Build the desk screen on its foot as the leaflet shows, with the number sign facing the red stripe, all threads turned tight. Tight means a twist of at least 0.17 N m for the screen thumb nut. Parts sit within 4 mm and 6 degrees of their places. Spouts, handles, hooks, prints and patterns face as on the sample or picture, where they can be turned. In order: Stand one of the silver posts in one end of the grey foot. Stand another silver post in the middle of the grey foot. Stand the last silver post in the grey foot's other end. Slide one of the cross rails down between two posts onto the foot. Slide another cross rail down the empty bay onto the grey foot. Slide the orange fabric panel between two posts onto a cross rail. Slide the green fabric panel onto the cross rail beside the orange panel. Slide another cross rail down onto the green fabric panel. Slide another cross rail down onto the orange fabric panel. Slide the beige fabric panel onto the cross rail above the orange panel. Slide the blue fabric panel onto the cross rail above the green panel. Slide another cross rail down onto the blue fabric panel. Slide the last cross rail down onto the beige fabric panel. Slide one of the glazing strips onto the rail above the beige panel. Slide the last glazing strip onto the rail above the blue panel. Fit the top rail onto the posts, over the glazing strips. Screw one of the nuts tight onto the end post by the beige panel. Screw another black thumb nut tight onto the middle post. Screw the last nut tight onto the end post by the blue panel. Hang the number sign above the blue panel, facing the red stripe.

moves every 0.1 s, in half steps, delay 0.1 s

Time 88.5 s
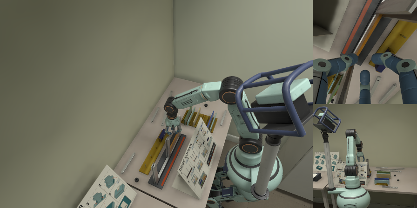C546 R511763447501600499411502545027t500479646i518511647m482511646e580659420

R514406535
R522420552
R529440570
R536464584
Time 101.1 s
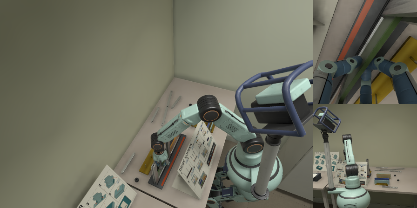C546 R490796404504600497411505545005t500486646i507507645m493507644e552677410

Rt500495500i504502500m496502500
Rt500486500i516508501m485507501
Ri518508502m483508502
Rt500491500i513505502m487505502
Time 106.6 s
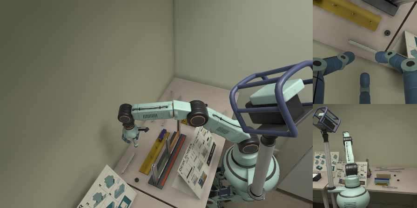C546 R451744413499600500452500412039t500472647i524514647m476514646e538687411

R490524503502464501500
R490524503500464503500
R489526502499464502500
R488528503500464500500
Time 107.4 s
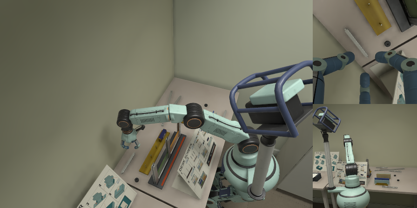C546 R446756415498600500505500400039t500472647i524514647m476514646e534693412

R487536505500464500500
R485538504502464501500
R485540504502464501500
R485542504502464501500
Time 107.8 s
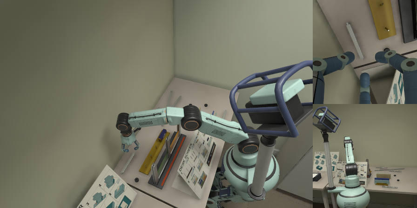C546 R443764416497600500532501405039t500472647i524514647m476514646e531698412

R484544506502466501500
R483548507502464501500
R481550506500464500500
R481550506500466500500
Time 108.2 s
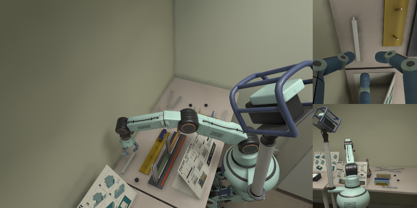C546 R439774417497600501557502418039t500472647i524514647m476514646e527705413

R483552507502466501500
R483554507502464501500
R481554506502464501500
R484558506502466501500
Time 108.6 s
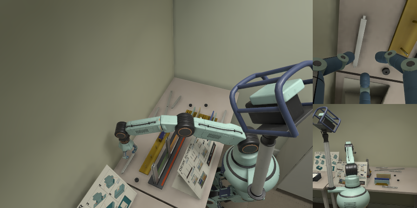C546 R435786419497600501576503436039t500472647i524514647m476514646e523715413

R487558505502468501500
R492552501502476501500
R494540501502484501500
R500522500500492500500
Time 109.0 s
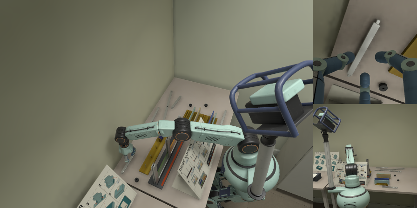C546 R433798420496600501588504453039t500472647i524514647m476514646e521723413

R500508500
hold
hold
R500516500
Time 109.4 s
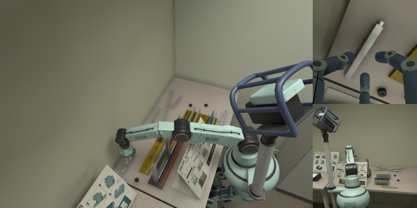C546 R433800420496600501589504455039t500472647i524514647m476514646e521723413

R500534500
R500546500
R500548500
R500540500
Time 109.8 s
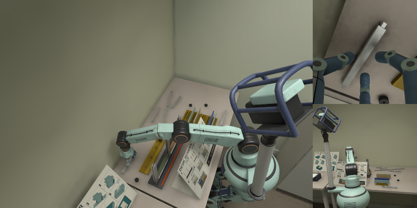C546 R433808420496600501589504455039t500472647i524514647m476514646e520728413

R500530500
R500516500
hold
hold
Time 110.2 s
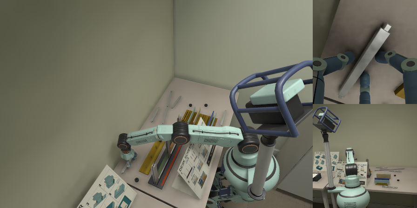C546 R433812420496600501589504455039t500472647i524514646m476514646e519730414

hold
Rt500512500i491495501m509495501
hold
Rt500511500i490494500m510494500
Rt500503498i495497497m505497497
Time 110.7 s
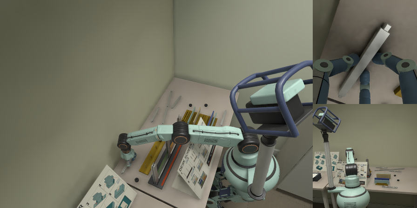C546 R433812420496600501589504455023t500481647i517510647m483510647e519730414

Rt500509495i489493493m511493493
Rt500515491i484489489m516489489
Ri484489490m516489490
Rt500515493
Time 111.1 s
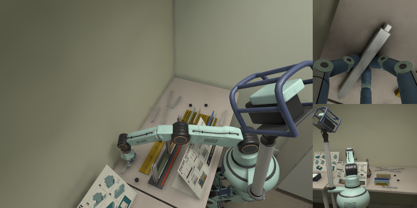C546 R433812420496600501589504455012t500482646i508509642m492509642e519730414

hold
hold
R503484500
R506462499
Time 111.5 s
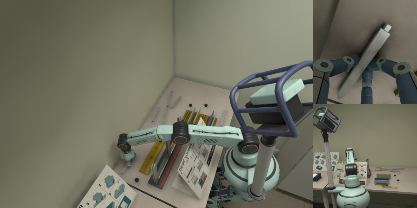C546 R433811420496600501589504455011t500482646i507509642m493509642e520728414

R519438494
R536422491
R549412490
R557412489
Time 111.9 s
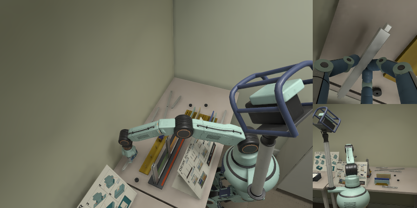C546 R440796418495600501589505455011t500482646i507509642m493509642e526708413

R561412487
R560412489500500497500
R560412489
R559412486
